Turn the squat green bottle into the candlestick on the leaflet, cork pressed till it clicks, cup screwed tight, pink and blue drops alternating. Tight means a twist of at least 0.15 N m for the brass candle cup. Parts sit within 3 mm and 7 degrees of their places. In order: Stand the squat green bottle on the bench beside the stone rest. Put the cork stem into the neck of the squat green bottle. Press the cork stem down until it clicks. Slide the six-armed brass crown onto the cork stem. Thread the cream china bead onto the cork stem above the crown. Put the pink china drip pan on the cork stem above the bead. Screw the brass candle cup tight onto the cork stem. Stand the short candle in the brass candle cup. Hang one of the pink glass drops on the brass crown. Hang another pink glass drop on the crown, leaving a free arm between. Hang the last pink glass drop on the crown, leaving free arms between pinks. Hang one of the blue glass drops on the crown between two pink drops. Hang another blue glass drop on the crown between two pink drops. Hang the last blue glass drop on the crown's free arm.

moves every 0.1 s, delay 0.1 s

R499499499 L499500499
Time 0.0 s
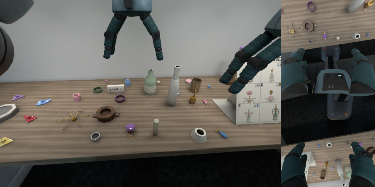C534 R558527298500600500401500511112t519434631i519566631m481566631r481434631e596503240 L495521330500600500599500489112t519566631i519434631m481434631r481566631e450504280 E506534

R499498499 L499499499
R499496499e500496501 L499495499e501497501
R499491499e500491501 L499491499e500491501
R499486499e500486501 L499486498e500486500
R499481499e500482501 L499482498e500482500
R499477499e499478501 L499477499e501479501
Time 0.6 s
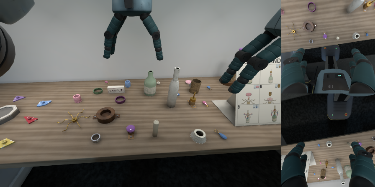C534 R558527298500600500401500511112t519434631i519566631m481566631r481434631e596503240 L495521330500600500599500489112t519566631i519434631m481434631r481566631e450504280 E506534

R499473499e499474501 L499473499e503477501
R499469499e497473501 L499469499e509475498
R499469499e498474501 L499469499e509474496
R499472498e499474501 L499472499e504475499
R499474498e500474501 L499473499e503475500
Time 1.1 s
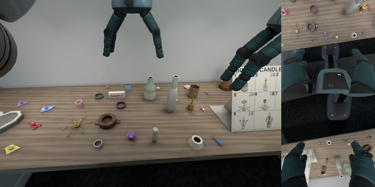C534 R558525298500600500401500511112t519434631i519566631m481566631r481434631e595502240 L495520330500600500599500489112t519566631i519434631m481434631r481566631e453503279 E506534

R499474499e500474501 L499474499e501475501
R499473499e499474501 L499474499e501475500
R499475499e500475501 L499476498e498476502
R499475499e499475501 L499475498e500476501
R499475499e500475501 L499475499e499476502
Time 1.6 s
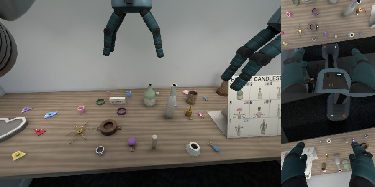C534 R558525298500600500401500511112t519434631i519566631m481566631r481434631e595502240 L495520330500600500599500489112t519566631i519434631m481434631r481566631e453503279 E506534

R499474499e500474501 L499474499e500475501
R499473499e500474501 L499474499e501475500
R499474499e500474501 L499474499e500475501
R499474499e500474501 L499474499e500475501
R499473498e499474501 L498473499e501475501
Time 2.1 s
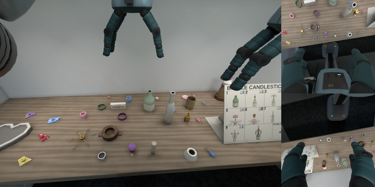C534 R558525298500600500401500511112t519434631i519566631m481566631r481434631e595502240 L495520330500600500599500489112t519566631i519434631m481434631r481566631e453503279 E506534

R499472499e499474501 L499473498e503474499
R499474499e499474501 L499474498e500476501
R499475499e500475501 L499475498e499476502
R498475498e500475501 L498475499e500476502
R498474499e500475501 L498475499e501476501
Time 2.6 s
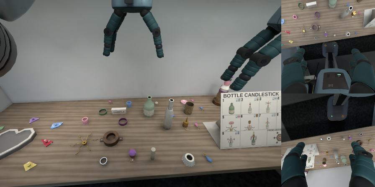C534 R558525298500600500401500511112t519434631i519566631m481566631r481434631e595502240 L495520330500600500599500489112t519566631i519434631m481434631r481566631e452503279 E506534

R499474499e499475501 L499474499e503475499
R499475499e500475501 L499475498e500476501
R499475498e500475501 L499475498e500476502
R499474498e500475501 L499475498e500476502
R499473499e499475501 L498474499e502476500
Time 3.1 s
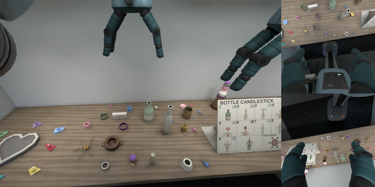C534 R558526298500600500401500511112t519434631i519566631m481566631r481434631e595502240 L495520330500600500599500489112t519566631i519434631m481434631r481566631e452503279 E506534

R499474499e499475501 L499474499e502476501
R499477499e500475501 L499476499e497477504
R499480498e502476500 L499479498e493476505
R499483499e502480500 L498484498e492479503
R498488499e501486501 L498488499e496485501
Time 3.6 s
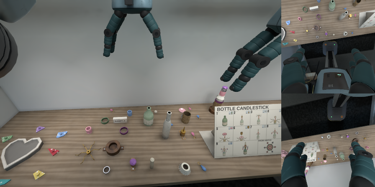C534 R558526298500600500401500511112t519434631i519566631m481566631r481434631e596502240 L495520330500600500599500489112t519566631i519434631m481434631r481566631e451504280 E506534

R498493499
hold
hold
L499499498
hold
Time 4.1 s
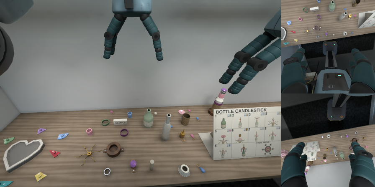C534 R558527298500600500401500511112t519434631i519566631m481566631r481434631e596503239 L495521330500600500599500489112t519566631i519434631m481434631r481566631e450504280 E506534

hold
R499499498
B500500507
B500500523
B500500541
B500500550
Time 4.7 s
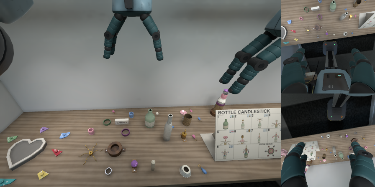C534 R558527298500600500401500511112t519434631i519566631m481566631r481434631e596503240 L495521330500600500599500489112t519566631i519434631m481434631r481566631e450504280 E506534

B500500549
B500500538
B500500519
hold
hold
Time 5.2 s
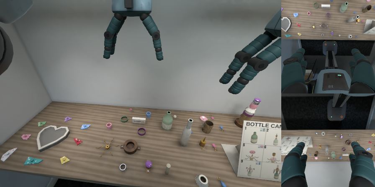C534 R558527298500600499401500511112t519434631i519566631m481566631r481434631e597503239 L495521330500600500599500489112t519566631i519434631m481434631r481566631e451503279 E506534

hold
hold
hold
hold
hold
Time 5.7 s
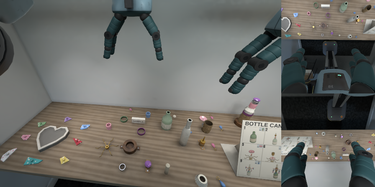C534 R558527298500600500401500511112t519434631i519566631m481566631r481434631e596503239 L495521330500600500599500489112t519566631i519434631m481434631r481566631e450504280 E506534

hold
E500501
E497514
E491541
E484571
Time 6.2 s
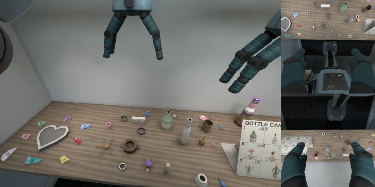C535 R558527298500600500401500511112t519434631i519566631m481566631r481434631e596502240 L495521330500600500599500489112t519566631i519434631m481434631r481566631e450503280 E506534

E480590
E480587
E486563
hold
hold
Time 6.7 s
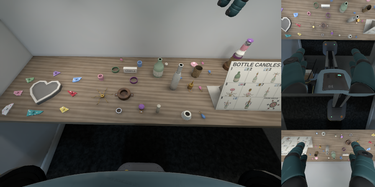C556 R551520307500600500400500502112t519434631i519566631m481566631r481434631e595495252 L486514333500600500600500498112t519566631i519434631m481434631r481566631e446496280 E501556

hold
hold
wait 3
L500501499500500499500
L504503500500501497500
L510506503500503493500
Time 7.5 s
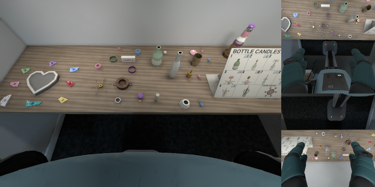C560 R550518309500600500400500500112t519434631i519566631m481566631r481434631e594494255 L485513334500600500600500499112t519566631i519434631m481434631r481566631e445495280 E500560

L518509506500504487500
L527512508500505481500
L535513508500505475500e485505508
L544510507499504469500e482506508
L551505505498502463500e479509509
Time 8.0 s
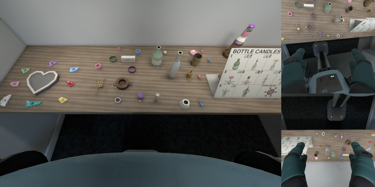C560 R550518309500600500400500500112t519434631i519566631m481566631r481434631e594494255 L495517337521598499598479493112t519566631i519434631m481434631r481566631e442497283 E500560

L555497504496500458500e476512512
L555486503494496453500e472515512
L551474505490491450500e469517512
L542463508486485447500e466520512
L529454514481480446500e464522511
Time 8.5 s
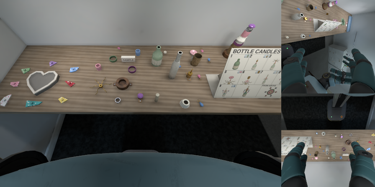C560 R550518309500600500400500500112t519434631i519566631m481566631r481434631e594494255 L523512340580560494560420502112t519566631i519434631m481434631r481566631e432501287 E500560

L512447519475476446500e462524509
L493444525468472447500e461526507
L473447528462470449500e458528503
L456458530456469454500
L444479528451469461500
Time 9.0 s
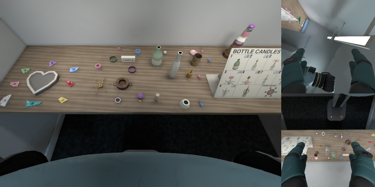C561 R550518309500600500400500500112t519434631i519566631m481566631r481434631e595494255 L526489349598493518485412545112t519566631i519434631m481434631r481566631e415511290 E500560

L437504523448470469500e459531492
L434531517446471477500e461531489
L431561512445472487500e463531486
L424589509444471496500e464530482
L417612503444469503500e466528478
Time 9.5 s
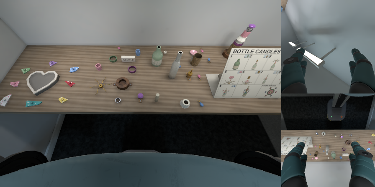C560 R550518309500600500400500500112t519434631i519566631m481566631r481434631e595494255 L495497362566496575425489566112t519566631i519434631m481434631r481566631e397524286 E500560

L412624492444469509500e469527476
L412624475445472513500e472526474
L418615458448476515500e476524474
L427599445451480515500
L437581438456483515500
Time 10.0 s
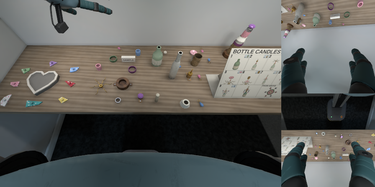C560 R550518309500600500400500500112t519434631i519566631m481566631r481434631e595494255 L456552354528566570404514524112t519566631i519434631m481434631r481566631e383537275 E500560

L448563438461487514500
L458547443467490512500
L468533452474493510500
L477522463480495507500
L486512475487498505500
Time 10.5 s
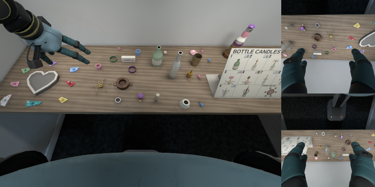C560 R550518309500600500400500500112t519434631i519566631m481566631r481434631e595494255 L435577329504595530400503502112t519566631i519434631m481434631r481566631e377542265 E500560

L494505487493499503500
hold
hold
hold
hold
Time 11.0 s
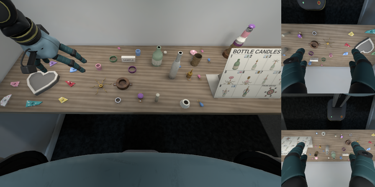C560 R550518309500600500400500500112t519434631i519566631m481566631r481434631e595494255 L432579324500598522400500501112t519566631i519434631m481434631r481566631e376543263 E500560

hold
L501499498
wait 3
R501500499
R506500499501502500500
R515499500502505500500
R527499500504509500500e510503485
R540499499506513500500e514505478
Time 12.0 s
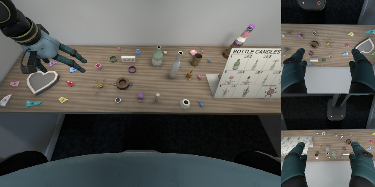C560 R552518310500600501400500503112t519434631i519566631m481566631r481434631e596494254 L432579324500598522400500501112t519566631i519434631m481434631r481566631e376543263 E500560

R553501497507516500500e519508471
R563505494507519500500e523514468
R570510492507520502500e526520465
R574518489506521503500e529527463
R573528487505520505500e530534465
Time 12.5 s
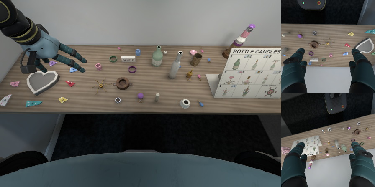C560 R575520309500599510404497527112t519434631i519566631m481566631r481434631e605499241 L432579324500598522400500501112t519566631i519434631m481434631r481566631e376543263 E500560

R568540487504519506500e531542468
R557551490502515508500e530549475
R542559495501510508500e527552485
R525565502500505508500e524555495
R506566510499500507500e520554507
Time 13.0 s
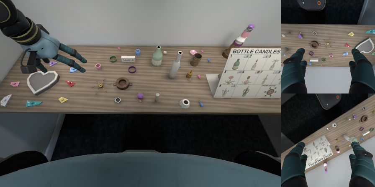C560 R603538305491598517415484551112t519434631i519566631m481566631r481434631e619519229 L432579324500598522400500501112t519566631i519434631m481434631r481566631e376543264 E500560

R487564517499494505500e517554519
R470558522500489502500e512547530
R457549525501485498500e508539537
R450540524502483496500
R446530522503482494500e499522543
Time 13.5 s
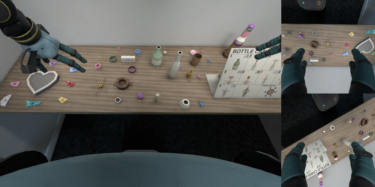C560 R598566313483597515412478542112t519434631i519566631m481566631r481434631e626542236 L432579324500598522400500501112t519566631i519434631m481434631r481566631e376543264 E500560

R447523519504482492500e496517544 Le501502500
R451517515505482490500
R457512511505483489500
R464508507505485490500
R472506505505488491500
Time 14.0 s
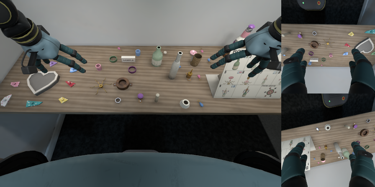C560 R576577321492598517402489515112t519434631i519566631m481566631r481434631e624551256 L432579324500598522400500501112t519566631i519434631m481434631r481566631e376544263 E500560

R479504502504491493500
R486503501503494495500
R493501500502496497500
hold
hold
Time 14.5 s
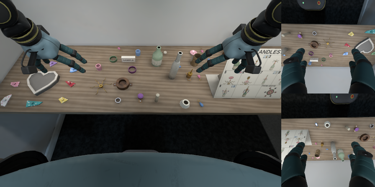C560 R567579323500598521400499502112t519434631i519566631m481566631r481434631e621554265 L432579324500598522400500501112t519566631i519434631m481434631r481566631e376544263 E500560

hold
hold
hold
R500499498
hold
hold
R500499498
hold
hold
hold
R500499499
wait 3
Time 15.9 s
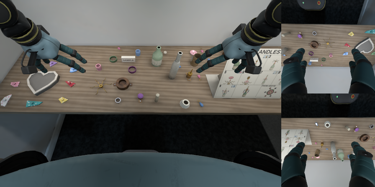C560 R567579323500598522400500501112t519434631i519566631m481566631r481434631e621554265 L432579324500598522400500501112t519566631i519434631m481434631r481566631e376544263 E500560

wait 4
R498504502499501500500t500512500i500488500m500488500r500512500 L497501494499500500500t500488500i500512500m500512500r500488500
R495511505498502500500 L494504489497500500500
R490521512495504500500t500511500i500489500m500489500r500511500 L488508481494500500500t500489500i500511500m500511500r500489500
R486531517493506500500t500509501i500484502m500484502r500516502 L483512475492500500500t500489499i500510499m500510499r500490499
R482540523490508501500t500501500i500498500m500498500r500502500 L479516468490500500500t500489500i500511500m500511500r500489500
R480544526489509501500t500513501i500480501m500480501r500520501 L477518464488500500500t500489500i500511500m500511500r500489500
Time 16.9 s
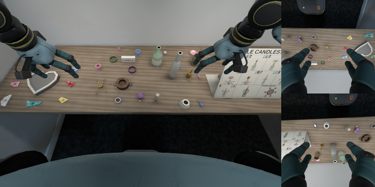C560 R564584326500598517400500504091t519446631i519554632m481554632r481446632e617557271 L429581320500598517400500501092t519554631i519446631m481446631r481554631e374545259 E500560

R481541523491508501500t500498499i500505498m500505498r500495498 L480516468489500500500t500488500i500512500m500512500r500488500
R485533518493507500500t500497499 L484512475492500500500t500488500i500511500m500511500r500489500
R491521511496505500500 L490507483495500500500t500489500i500511500m500511500r500489500
R495512506 L494504489497500500500t500495500i500510500m500510500r500490500
R497506503499501500500i500502500m500502500r500498500 L497502493497500500500t500497500i500505500m500505500r500495500
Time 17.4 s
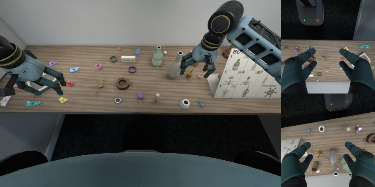C561 R557602336501600501401501516087t519448631i519551631m481551631r481449631e608564282 L420588306500600503400500501055t519534631i519463631m481463631r481537631e372547247 E500560

R498504502499501500500 L498502494i500502500m500502500r500498500
R499503501 L499501496t500491498i500510498m500510498r500490498
Lt500498499i500503499m500503499r500497499
Lt500501500i500501500m500501500r500499500
R501499499 Lt500504501
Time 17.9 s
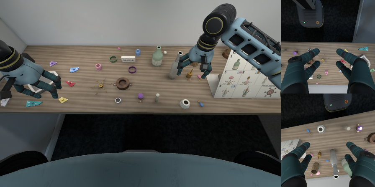C560 R556604338501600500402501518090t519447631i519553631m481553631r481447631e607565283 L419589304500600500400500501038t519527630i519472630m481472630r481528630e372547245 E500560

hold
hold
Li500499500m500499500r500501500 B505501500
B514503500
B524506500
